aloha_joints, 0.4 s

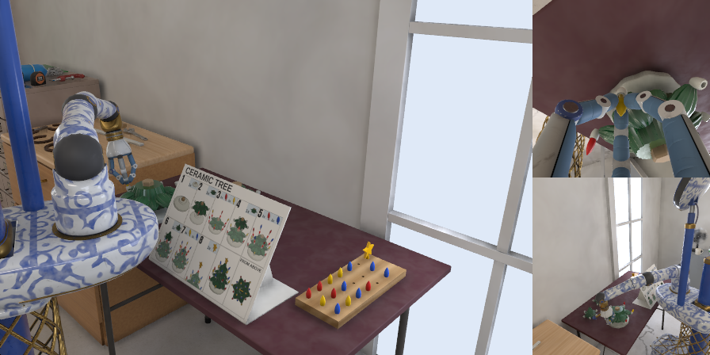R joints -89 80 -38 36 27 81 105, 223 574 838, 12 -24 -96, 80 -55 24, 9, tips 0 -13 146, 11 6 146, -10 6 146. Torso joints 572. Base. Camera 30 -1147 1514, 37 85 -37, 92 -39 1
[-1.553, 1.403, -0.657, 0.635, 0.479, 1.415, 1.829, 0.06, 0.000, -0.013, 0.146, 0.011, 0.006, 0.146, -0.010, 0.006, 0.146, 0.572, 0.000, 0.000, 0.000]

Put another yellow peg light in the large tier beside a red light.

[-1.557, 1.403, -0.654, 0.658, 0.479, 1.394, 1.823, 0.00, 0.000, -0.005, 0.142, 0.001, 0.001, 0.140, -0.001, 0.000, 0.140, 0.572, 0.000, 0.000, 0.000]
